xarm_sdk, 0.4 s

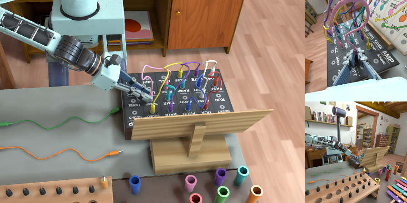R 449 209 90, 14 80 -59, 99 -17 1, 11. Base. Camera 1192 105 933, -64 11 -76, 11 99 5
arm.set_servo_cartesian([448.9, 209.4, 89.6, 179.1, -54.0, 81.1])
arm.set_gripper_position(69)
base.move(0.0, 0.0, 0.0)

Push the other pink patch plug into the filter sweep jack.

arm.set_servo_cartesian([449.0, 209.4, 88.6, 179.5, -52.7, 80.8])
arm.set_gripper_position(162)
base.move(-0.1, -0.1, 0.0)
